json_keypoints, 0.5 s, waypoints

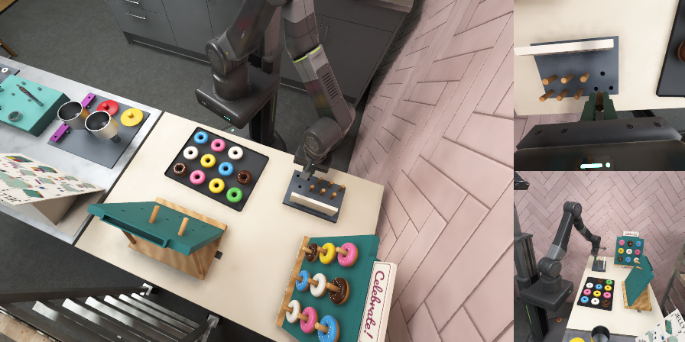R 213 474 97, 0 3 -100, 28 -96 -2, 12. Base. Camera 597 552 888, -32 -26 -91, -60 80 -1
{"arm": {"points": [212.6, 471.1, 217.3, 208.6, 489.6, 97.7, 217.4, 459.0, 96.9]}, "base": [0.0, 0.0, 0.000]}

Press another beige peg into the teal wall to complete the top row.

{"arm": {"points": [329.8, 325.9, 278.4, 345.9, 372.6, 168.6, 353.2, 354.6, 163.8]}, "base": [0.1, 0.0, 0.000]}
